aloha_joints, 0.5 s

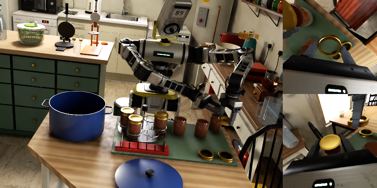R joints 82 -18 -114 89 -9 -53 -72, 361 314 139, 55 81 -21, 83 -56 1, 65. L joints 115 49 -124 84 -72 78 142, 501 317 154, 0 0 -100, 92 40 0, 72. Torso joints 446. Base. Camera 1859 -167 817, -92 4 -39, -1 99 12
[2.008, 0.854, -2.161, 1.466, -1.254, 1.358, 2.474, 0.65, 1.425, -0.318, -1.994, 1.555, -0.164, -0.922, -1.260, 0.59, 0.446, 0.000, 0.000, 0.000]

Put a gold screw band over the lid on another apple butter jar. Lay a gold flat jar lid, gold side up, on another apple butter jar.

[2.005, 0.854, -2.162, 1.466, -1.256, 1.354, 2.475, 0.58, 1.324, -0.299, -1.974, 1.519, -0.226, -0.896, -1.315, 0.57, 0.448, 0.000, 0.000, 0.000]
